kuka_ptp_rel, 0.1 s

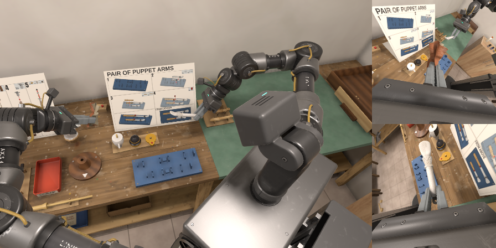R joints 93 71 -98 128 -47 6 -77, 447 -265 209, 23 59 -77, 74 -62 -26, 14. L joints 101 28 -97 67 -51 55 67, 628 97 348, -15 -81 -56, -98 4 22, 2. Torso joints 744. Base. Camera 49 292 1047, 38 -47 -80, -73 -68 5

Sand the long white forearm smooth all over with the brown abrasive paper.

R: PTP_REL {A1 1.24, A2 -5.25, A3 -0.02, A4 -2.05, A5 1.69, A6 -0.80, A7 5.13}
R: GRIP(0.0)
L: PTP_REL {A1 0.40, A2 0.01, A3 -0.10, A4 0.03, A5 -0.12, A6 0.25, A7 -0.17}
L: GRIP(0.0)
SET_torso({t1 -3.4})
